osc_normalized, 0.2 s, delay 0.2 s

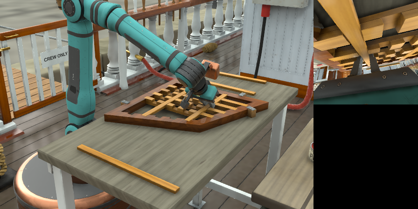R 646 -97 35, 26 59 -76, -91 40 0, 21. Camera 742 -1417 625, -20 89 -41, 98 22 -1

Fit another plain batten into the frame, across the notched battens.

[0.000, 0.000, 0.000, 0.000, 0.000, 0.000, 0.40]
